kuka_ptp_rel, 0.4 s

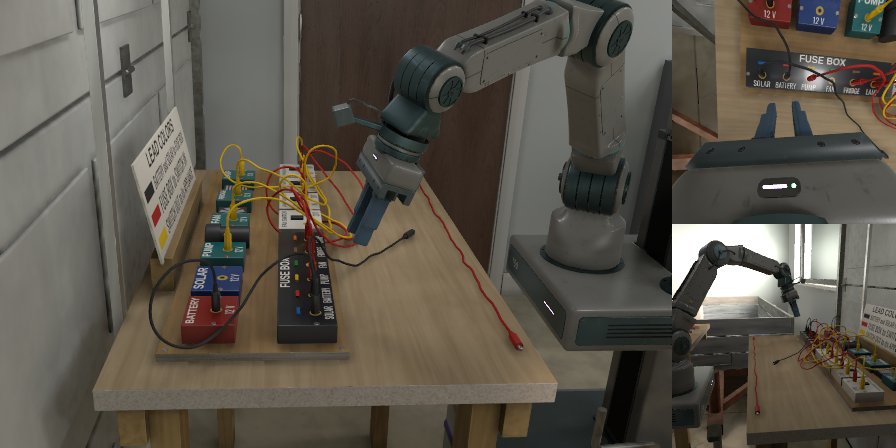R joints -57 32 -24 75 -2 61 28, 566 368 924, 35 -5 -94, 15 -98 11, 22. Torso joints 330. Base. Camera 672 1223 1266, -8 -93 -36, -100 7 3

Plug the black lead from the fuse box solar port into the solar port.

PTP_REL {A1 5.00, A2 -1.18, A3 0.71, A4 -1.85, A5 3.17, A6 14.80, A7 -14.98}
